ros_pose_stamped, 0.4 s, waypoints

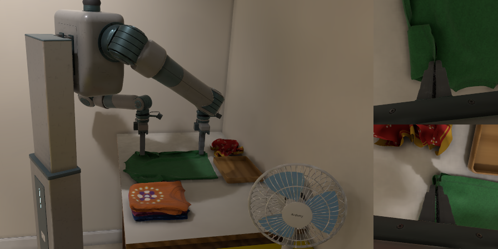R 639 -4 814, 0 0 -100, -48 -88 0, 4. L 366 136 819, 0 -1 -100, -48 -88 1, 3. Base. Camera -527 -1308 1539, 60 74 -32, 79 -62 5
right_pose: {position: {x: 0.6386, y: -0.0043, z: 0.8136}, orientation: {x: 0.969, y: -0.247, z: 0.002, w: 0.001}}
right_gripper: {position: 0.0038}
left_pose: {position: {x: 0.3659, y: 0.1364, z: 0.8186}, orientation: {x: 0.969, y: -0.246, z: 0.002, w: 0.004}}
left_gripper: {position: 0.0026}
base: {forward: 0.0000, left: 0.0000, turn_left: 0.000}

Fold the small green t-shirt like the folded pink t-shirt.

right_pose: {position: {x: 0.6332, y: -0.0152, z: 0.8322}, orientation: {x: 0.969, y: -0.247, z: 0.001, w: 0.001}}
right_gripper: {position: 0.0025}
left_pose: {position: {x: 0.3628, y: 0.1216, z: 0.8522}, orientation: {x: 0.969, y: -0.246, z: 0.000, w: 0.004}}
left_gripper: {position: 0.0000}
base: {forward: 0.0002, left: 0.0000, turn_left: 0.000}
